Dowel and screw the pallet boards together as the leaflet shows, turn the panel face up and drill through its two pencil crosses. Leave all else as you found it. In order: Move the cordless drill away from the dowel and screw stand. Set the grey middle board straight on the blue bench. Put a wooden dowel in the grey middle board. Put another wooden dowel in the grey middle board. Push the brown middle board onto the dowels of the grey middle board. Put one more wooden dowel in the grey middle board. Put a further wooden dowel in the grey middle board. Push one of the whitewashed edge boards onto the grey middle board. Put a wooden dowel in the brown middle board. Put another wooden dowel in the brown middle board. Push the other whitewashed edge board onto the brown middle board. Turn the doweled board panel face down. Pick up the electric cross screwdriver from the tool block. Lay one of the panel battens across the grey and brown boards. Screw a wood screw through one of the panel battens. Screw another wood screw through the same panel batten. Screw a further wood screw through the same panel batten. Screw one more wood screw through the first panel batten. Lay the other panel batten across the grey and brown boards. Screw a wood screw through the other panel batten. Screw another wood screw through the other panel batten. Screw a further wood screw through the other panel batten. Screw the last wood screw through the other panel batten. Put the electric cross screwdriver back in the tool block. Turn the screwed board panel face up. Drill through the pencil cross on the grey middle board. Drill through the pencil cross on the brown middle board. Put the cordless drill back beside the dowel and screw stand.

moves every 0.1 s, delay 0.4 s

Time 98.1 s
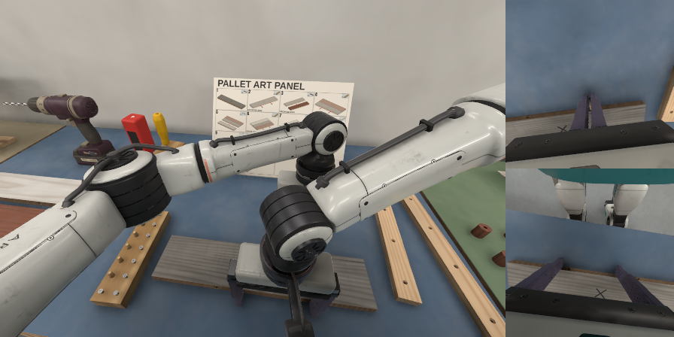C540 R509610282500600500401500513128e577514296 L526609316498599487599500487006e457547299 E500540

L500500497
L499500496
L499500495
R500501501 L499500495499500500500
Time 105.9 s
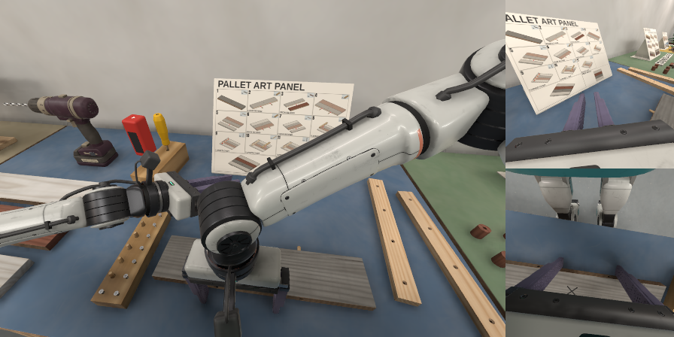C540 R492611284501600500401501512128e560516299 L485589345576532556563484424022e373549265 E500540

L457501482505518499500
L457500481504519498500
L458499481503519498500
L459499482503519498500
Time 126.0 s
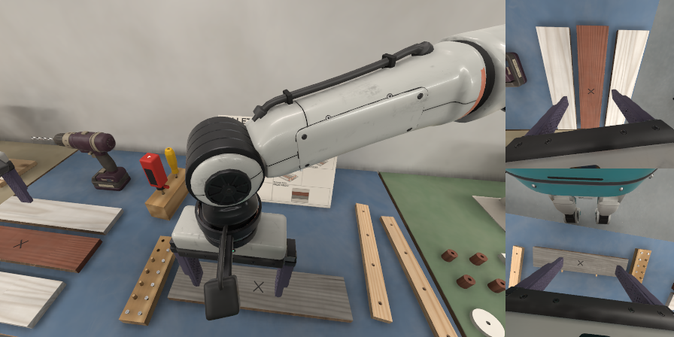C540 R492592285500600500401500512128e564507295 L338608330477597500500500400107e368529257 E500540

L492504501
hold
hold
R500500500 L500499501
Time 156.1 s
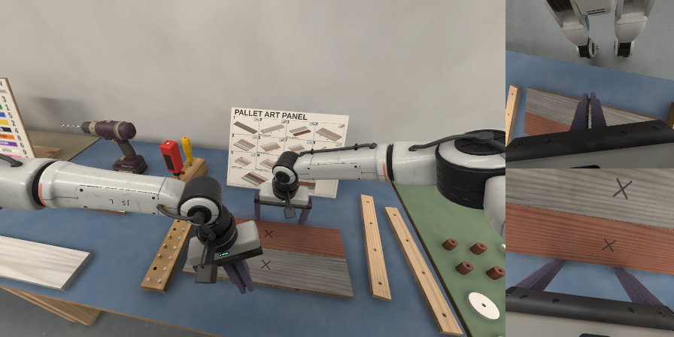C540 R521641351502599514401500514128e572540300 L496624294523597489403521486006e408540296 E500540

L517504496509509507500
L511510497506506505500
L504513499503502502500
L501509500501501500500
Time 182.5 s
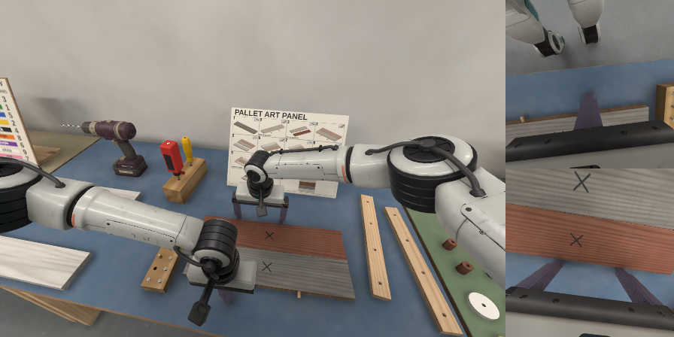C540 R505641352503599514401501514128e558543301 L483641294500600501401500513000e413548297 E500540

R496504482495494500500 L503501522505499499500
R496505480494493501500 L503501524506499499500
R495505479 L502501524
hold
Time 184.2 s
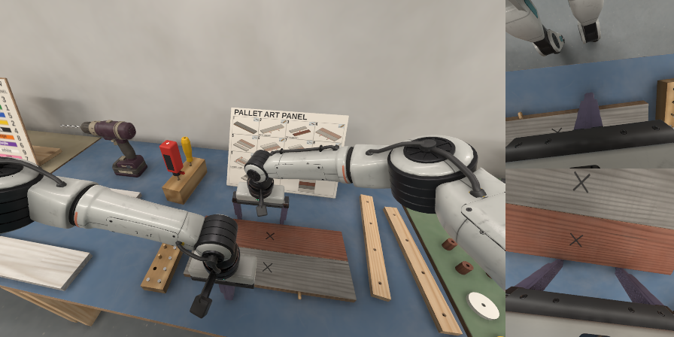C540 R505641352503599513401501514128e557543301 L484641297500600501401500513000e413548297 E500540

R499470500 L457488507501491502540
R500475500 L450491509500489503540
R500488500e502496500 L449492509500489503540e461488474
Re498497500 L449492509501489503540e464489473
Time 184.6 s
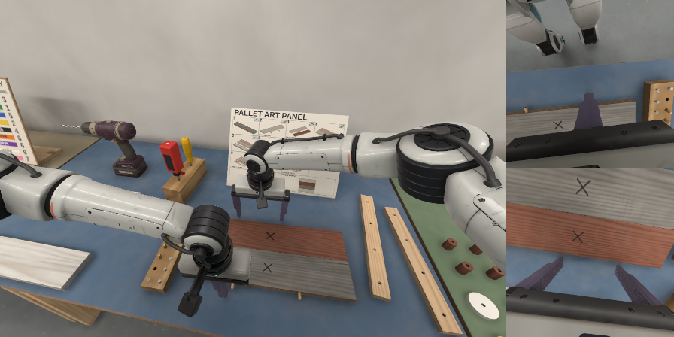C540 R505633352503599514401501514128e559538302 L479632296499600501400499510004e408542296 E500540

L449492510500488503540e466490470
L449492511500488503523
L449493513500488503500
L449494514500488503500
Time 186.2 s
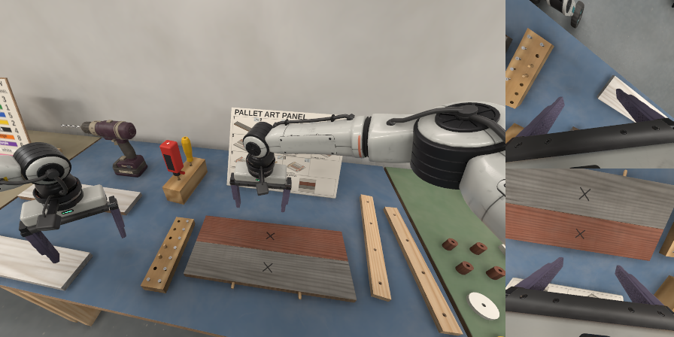C540 R505623352503599513401501513128e560532301 L394620318484599497419485444128e368533258 E500540

L449498509506485503500
L448498507506485503500e500498498
L448497505506485503500
L448496505507485503500
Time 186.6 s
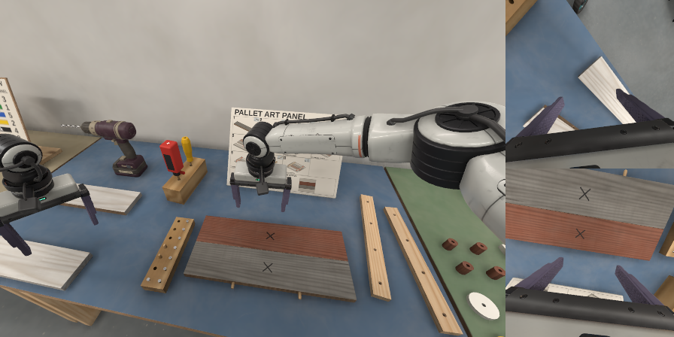C540 R505623352503599513401501513128e560532301 L369620326479598496436484425128e368534257 E500540

L448497503507486502500
L448497502507486502500
L448497502507485502500
L460497502506488502500
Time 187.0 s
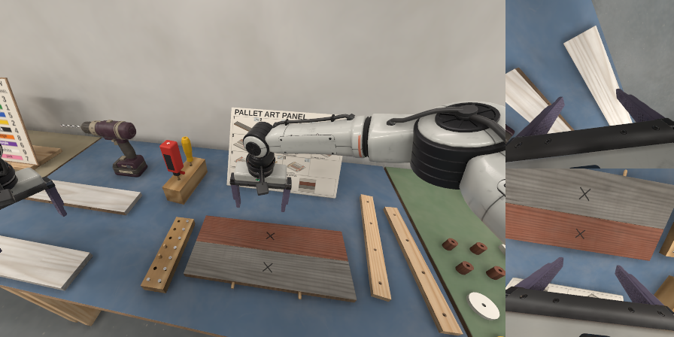C540 R505623352503599513401501513128e560532301 L346618329477597499456489411128e367534257 E500540

L482498501
hold
hold
hold
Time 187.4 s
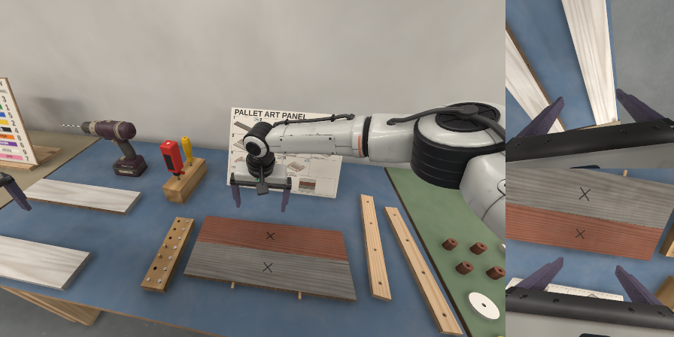C540 R505623352503599513401501513128e560532301 L323617330475597503478498402128e369537260 E500540

hold
B499500500
B492500500
L500500500 B482500501
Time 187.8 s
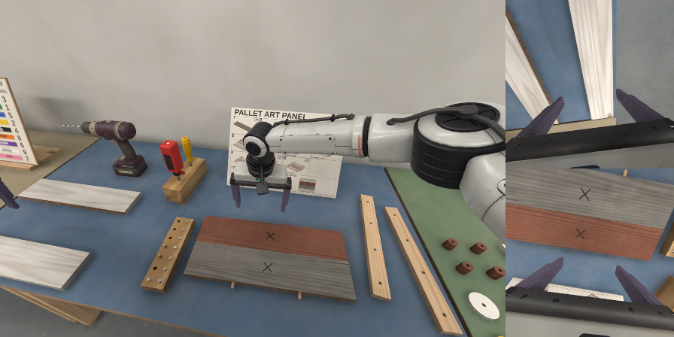C540 R505623352503599513401501513128e560532301 L318616330473596505482500402128e370537261 E500540

B477500501
B484500501
hold
hold
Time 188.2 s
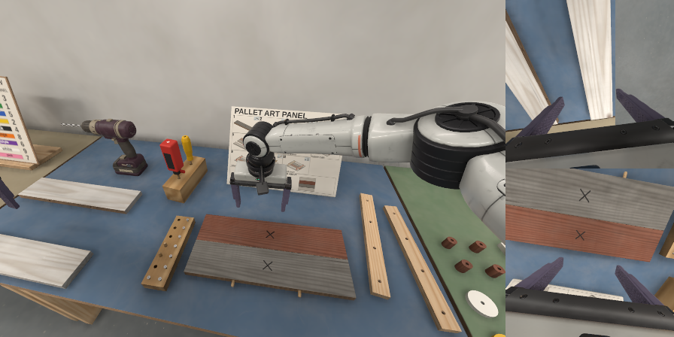C540 R505623352503599513401501513128e560532302 L318617330473596504482500402128e370537261 E500540

hold
hold
hold
hold
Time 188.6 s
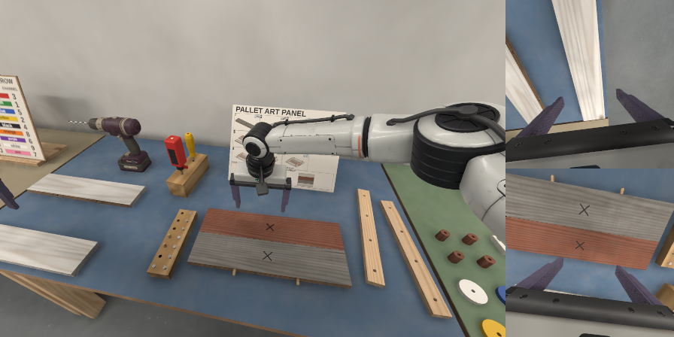C540 R505623352503599513401501513128e560532301 L318617330473596505482500402128e369537261 E500540

hold
hold
L500500499500500499500
L501499499
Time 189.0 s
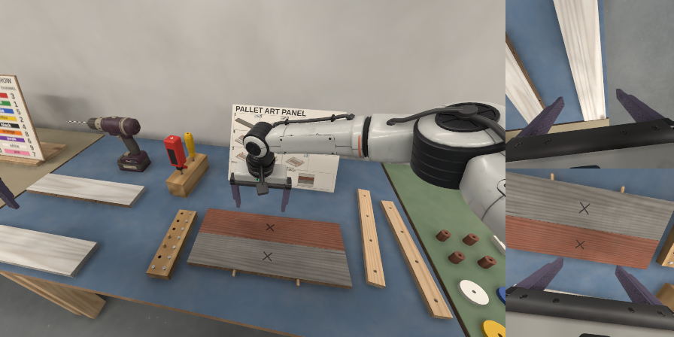C540 R505623352503599513401501513128e560532301 L318616330473596505482500402128e370537261 E500540

L501499499500500499500
hold
hold
hold
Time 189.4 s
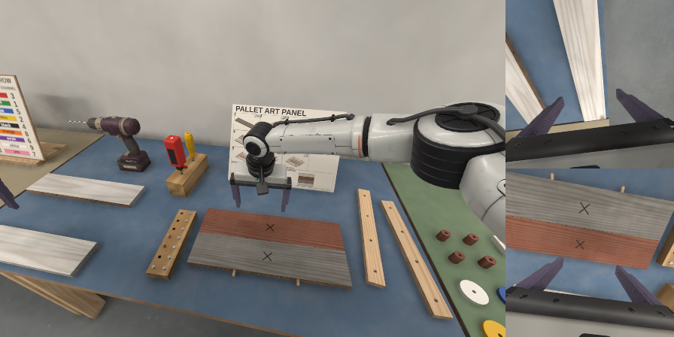C540 R505623352503599513401501513128e560532301 L318616330474596505482500402128e370537261 E500540

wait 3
L508518499500500500491
L515535498
L515538497
L512533498
L508527499
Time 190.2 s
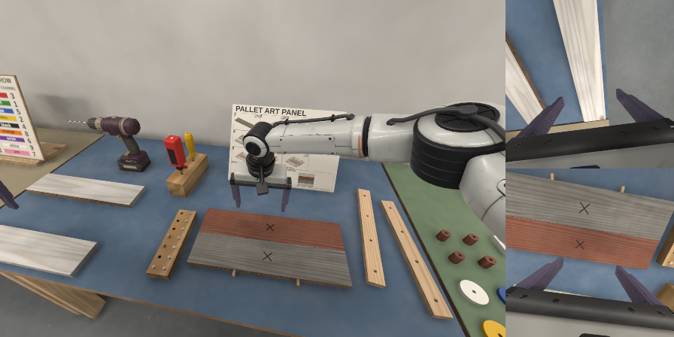C540 R505623352503599513401501513128e560532301 L318616330475597505482500402128e369537261 E500540

L505522500
L502517500
L500513500
L500508500
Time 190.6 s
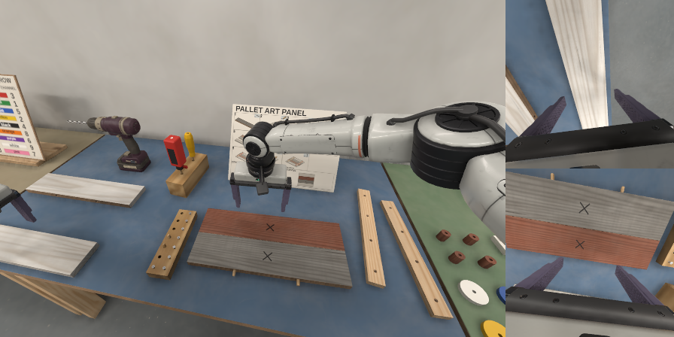C540 R505623352503599513401501513128e560532301 L324631329474597505482500402119e369542260 E500540

hold
hold
L500499500500500500460
L500499500500500500460
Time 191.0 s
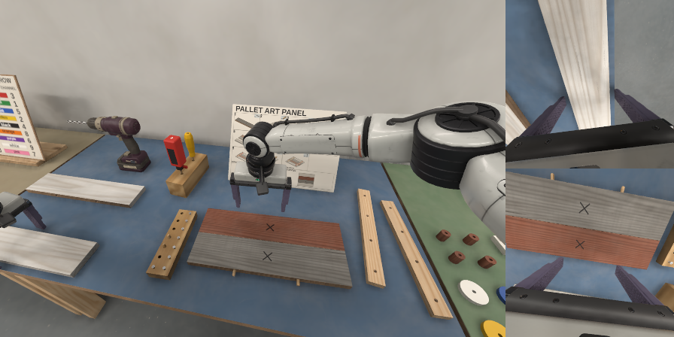C540 R505623352503599513401501513128e560532301 L325640329475597505482500402119e371545262 E500540

L500500500500500500460
hold
L500500500500500500460
L500500500500500500460
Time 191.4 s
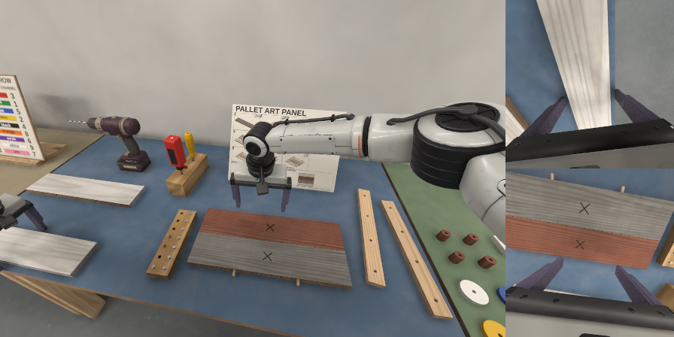C540 R505623352503599513401501513128e560532301 L326640329475597505482500402119e371546262 E500540

L500500500500500500490
L500500500500500500490
L500500500500500500490
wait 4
R512510508500501501500 L500487500
R523519516501501502500 L502475500
R525524516 L514472501
R519525512501500500500 L528476503
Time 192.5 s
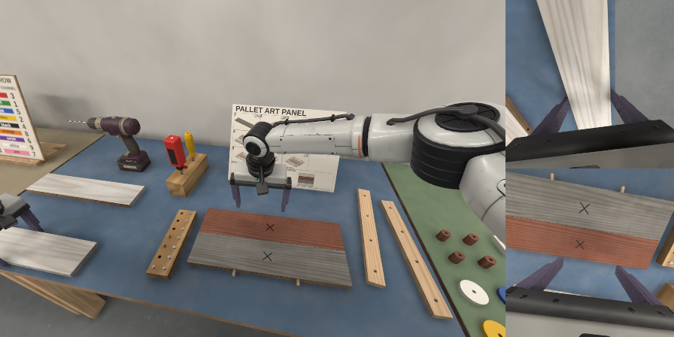C540 R505623352503599513401501513128e560532301 L326640329475597505482500402095e371546262 E500540

R510524506 L539482504
R503520501 L546485504499499500500
R500515498 L550486504e500491501
R499512497 L550486504
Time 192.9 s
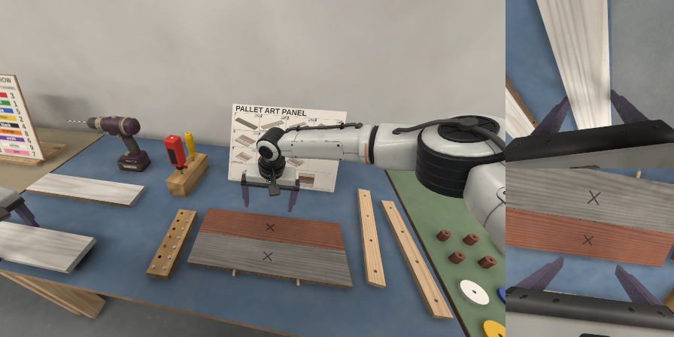C540 R512630357501599514401499514128e564537301 L328632329475597505482500402095e368541259 E500540

R500507498 L550486502
L550485501499500499500
L550485498
R500499500 L550486494500500499500e503492503
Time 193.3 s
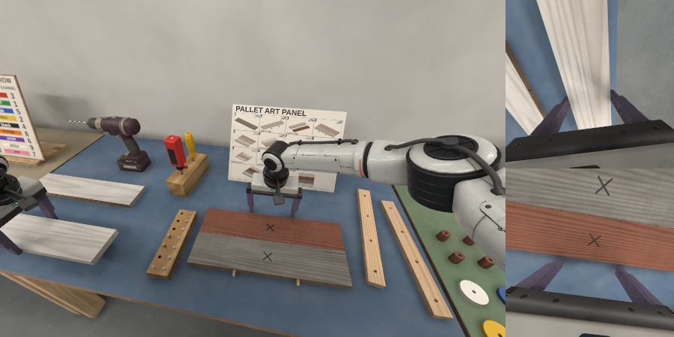C540 R515638359502599514401500514128e564543301 L345626330473596504484499401095e367537256 E500540

L548488489501500498500
L548491485
L548495482
L548498481501501499500
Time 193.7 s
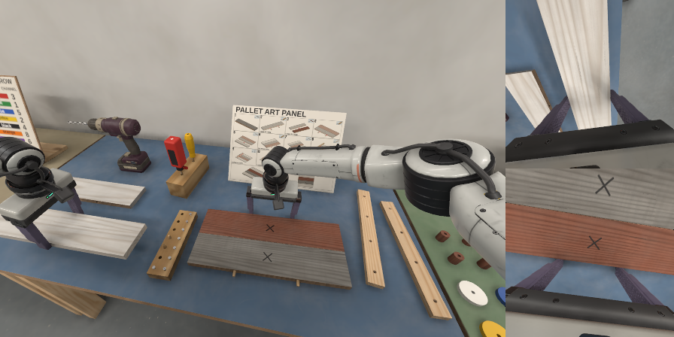C540 R515642358502599514401500514128e563544301 L369620330474596503484499401095e368536258 E500540

L548501481
L548503481
L549504481e513498521
Re498497501 L549504482e515498524
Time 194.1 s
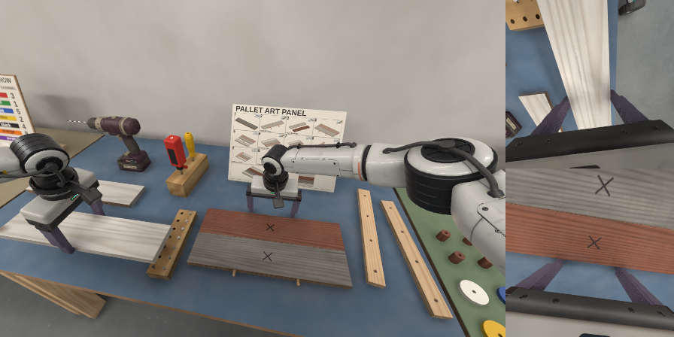C540 R515640358502599514401500514128e564544301 L391616324475597504484500401095e369533259 E500540

L548504483e517500525
L548505483e522503528
L548506483e525503529
L549506484e529503530
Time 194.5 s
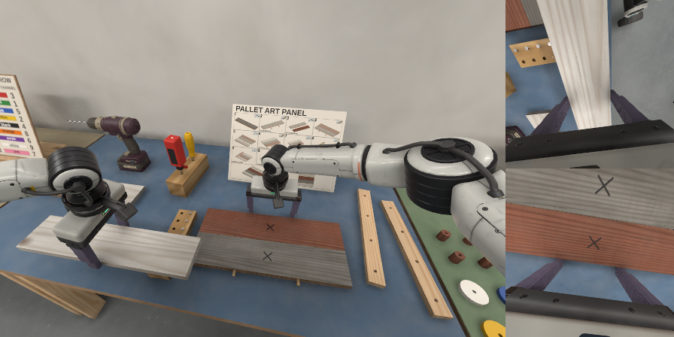C540 R515640358502599514401500514128e564543301 L412617316475597506484502401095e373533266 E500540

L549506484e534506530
L548506484e537508529
L548505485500500500500e541507527
L549506485e545508525
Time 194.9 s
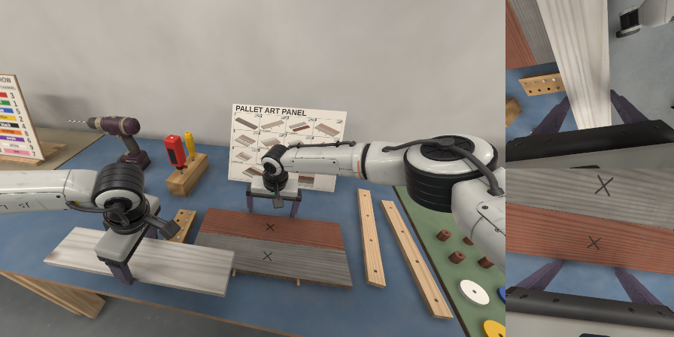C540 R515640358502599514401500514128e563542301 L430619309475597505484501401095e383534279 E500540

L549506485
L548505486
L548506485499500499500
L548507485
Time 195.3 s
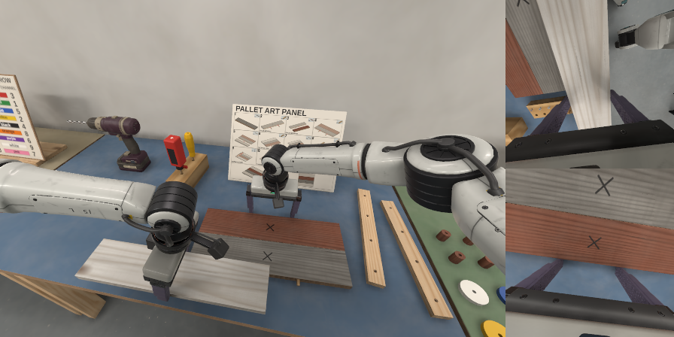C540 R515640358502599514401500514128e563543301 L455623301474597505484501401095e400537292 E500540

L549506486
L549505486
L549506485500500500500
L545506486
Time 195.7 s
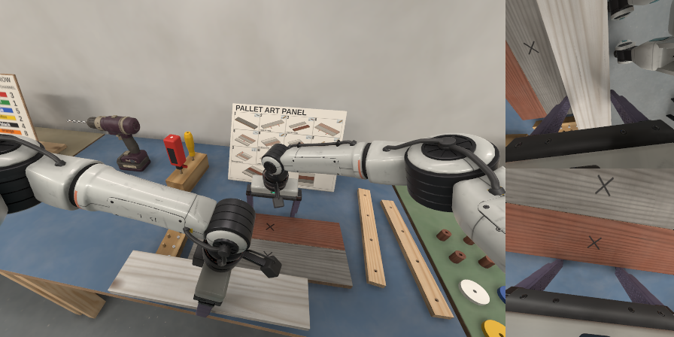C540 R515640358502599514401500514128e563542301 L476625295474596504485500401095e421542300 E500540

L528503492
hold
hold
hold
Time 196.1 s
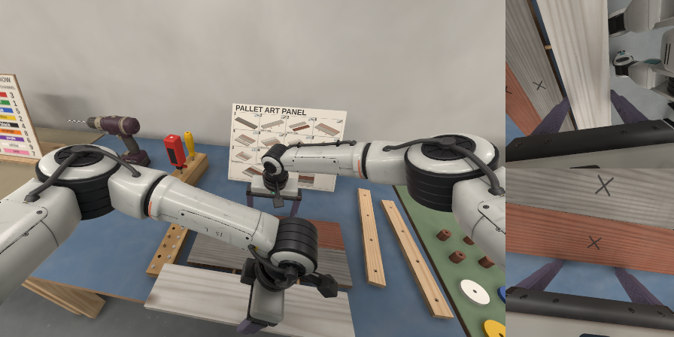C540 R515640358502599514401500514128e563542301 L498628288473596504485500401095e444547301 E500540

hold
hold
hold
L499508506
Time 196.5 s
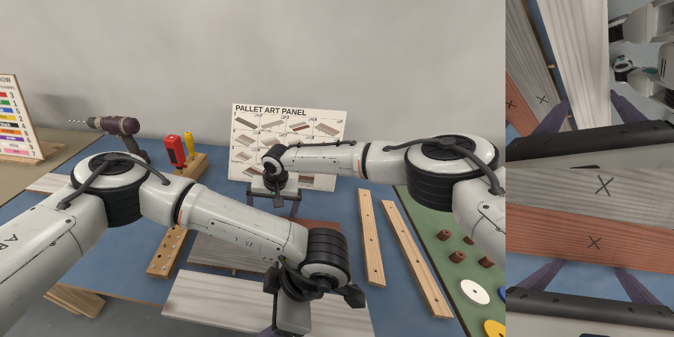C540 R515640358502599514401500514128e563542301 L505630286474596504485500401095e451548300 E500540

L499518512500499500500
L499519512
L499515509
L500510506
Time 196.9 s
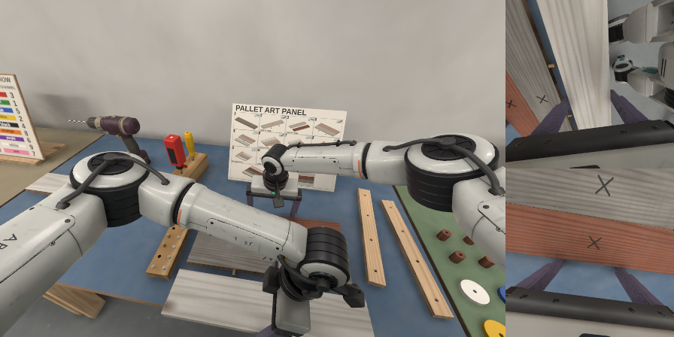C540 R515640358502599514401500514128e563542301 L505630287474597504485500401095e451548300 E500540

L500508503500500500510
L501504501500500500508
hold
hold
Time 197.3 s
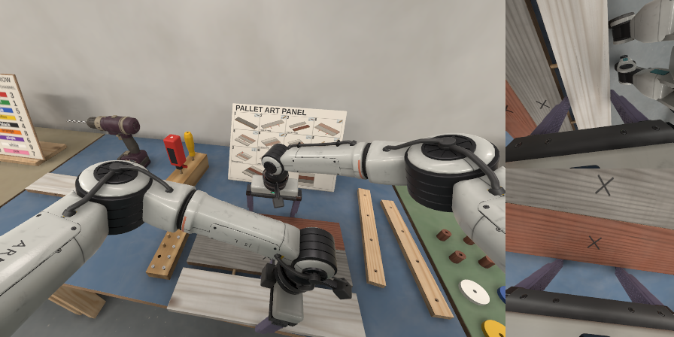C540 R515640358502599514401500514128e563542301 L504638291474597504486500401095e450552299 E500540

L500500500
hold
hold
hold
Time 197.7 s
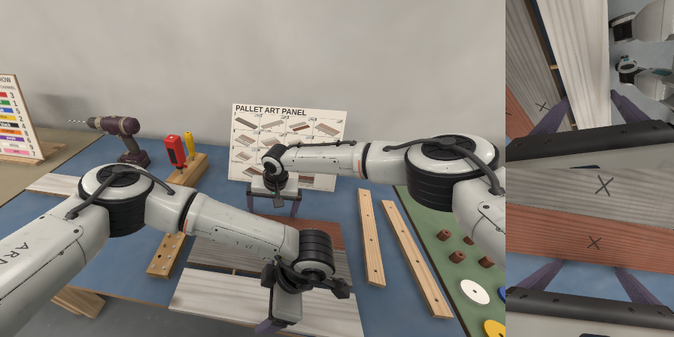C540 R515640358502599514401500514128e563542301 L504640292474597504486500401104e450553299 E500540

L500488499500501499500
L500477498499502499525
L500478495498507499500
L499484491497512498500
L499488488495515496500
L500490488494516496500
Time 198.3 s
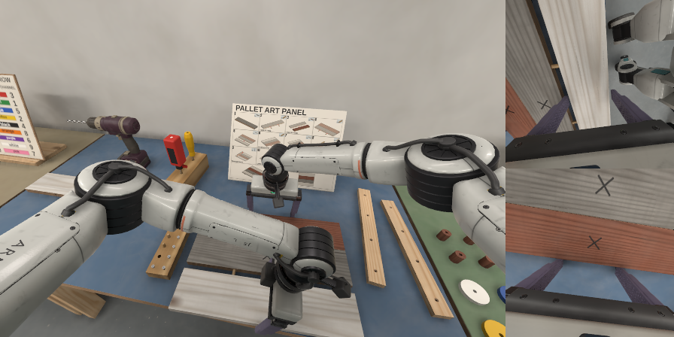C540 R515640358502599514401500514128e563542301 L504638292475597504485500401103e450552299 E500540

L500490489494516496500
L500490490495516496500
L500491491495516496500
L501491492494516496500
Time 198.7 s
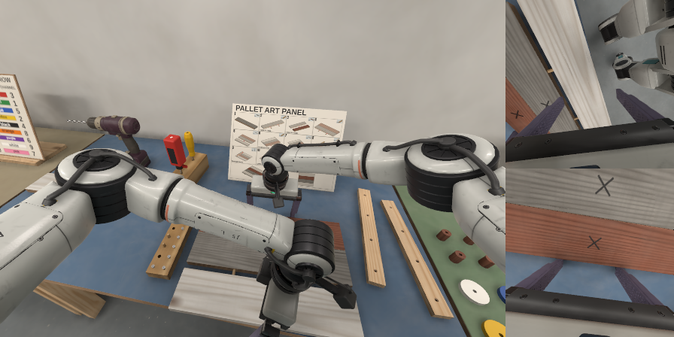C540 R515640358502599514401500514128e563542301 L504630288479598503469497405128e446547301 E500540

L501491494494516496500
L501493496494516496500
L501494496494516495500
L501495497494516495500
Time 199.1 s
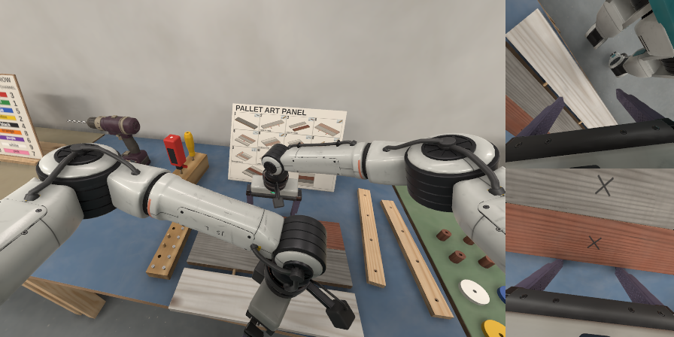C540 R515640358502599514401500514128e563542301 L504625284486599500446492416128e442546301 E500540

L500498498495516496500
L500500499495516496500
L500502499495516496500
L500504499495516496500
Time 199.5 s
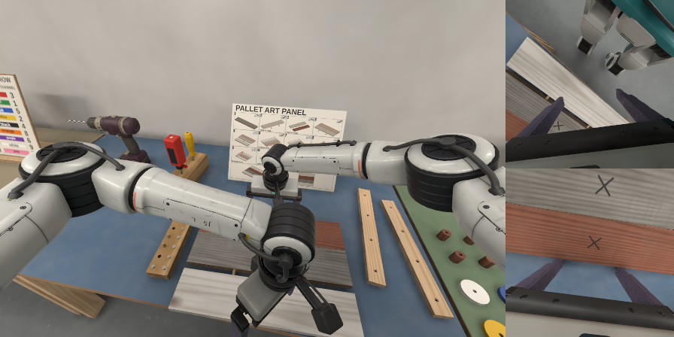C540 R515640358502599514401500514128e563542301 L505622281492599493426490433128e437545301 E500540

L499507497495517496500
L498509496496517496500
L498510495497517496500
L498511495497517496500
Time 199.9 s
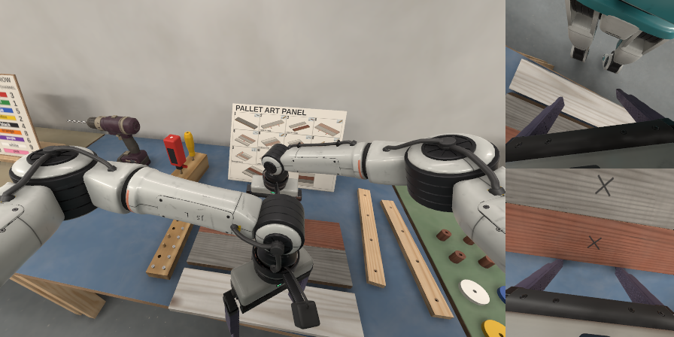C540 R515640358502599514401500514128e563542301 L505622281496599486410491458128e434546301 E500540

L497513494497517497500
L496514493497516497500
L497514493497515497500
L497514494497514498500
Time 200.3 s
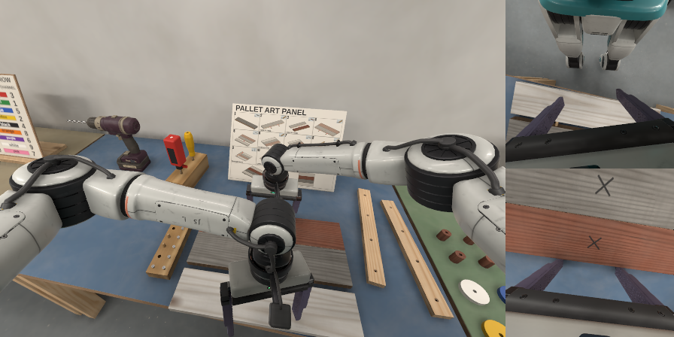C540 R515640358502599514401500514128e563542301 L504626279498598481401495484128e431550300 E500540

L498515496498509499500
L499516499500504499500
L500514501
R500500499 L500512502
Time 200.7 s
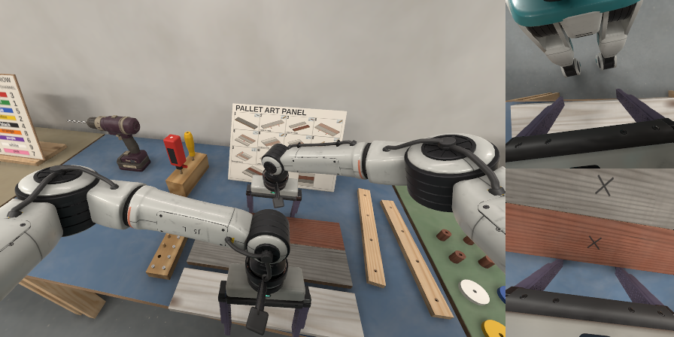C540 R515640358502599514401500514128e563542301 L503632276497597477400499508128e430554300 E500540

R500500499499500500500 L500507503
R500501498 L501502505
R499501497 L501500505501500500500
R499501496499500500500 L501500506
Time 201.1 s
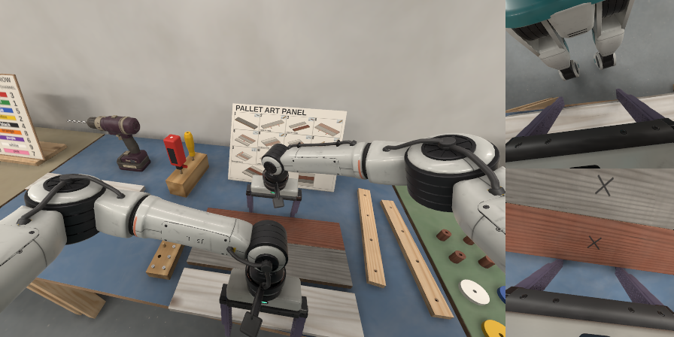C540 R515640358502599514401500514128e563542301 L502638275497597476401501515128e431557299 E500540

R499501496 L501501506501500500500
R499502495 L501501508
R499502494498500500500 L501501509
R499502493 L502501511
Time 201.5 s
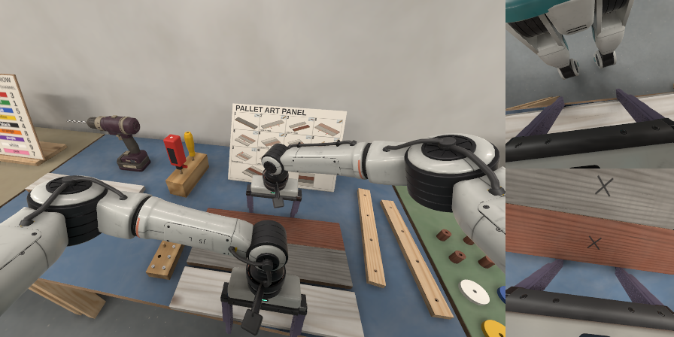C540 R515640358502599514401500514128e563542301 L502640277497597476401500514128e431558299 E500540

R498502492 L502502513503500499500
R498503491 L502502514
R497503491497500500500
R497503491
